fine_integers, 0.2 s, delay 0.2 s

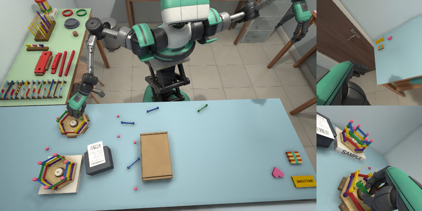R 235 -663 82, 8 -29 -95, 56 -78 29, 7, tips 19 42 122, 22 66 125, 5 60 124, -12 57 120, -28 69 110. L 359 458 400, 1 0 -100, -100 0 -1, 96, tips 15 12 123, 21 -106 124, 4 -106 125, -13 -107 122, -28 -104 102. Base. Camera 768 -404 912, -44 19 -88, 37 93 1
23518,-66307,8158,27040,8437,-147,661,1891,4152,12214,2172,6642,12543,502,5984,12446,-1213,5701,11972,-2796,6888,10973,35934,45762,39988,-22166,22181,-135,9600,1510,1200,12309,2107,-10569,12422,399,-10623,12529,-1252,-10687,12155,-2813,-10443,10219,0,0,0

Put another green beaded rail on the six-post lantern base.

26424,-64597,12412,26859,9307,80,741,1737,3692,12247,2172,6242,12542,502,6097,12447,-1214,6115,12074,-2789,6720,10972,35928,45794,39976,-22165,22182,-141,9600,1510,1199,12309,2107,-10569,12422,399,-10623,12529,-1252,-10687,12156,-2813,-10443,10219,-1,0,2
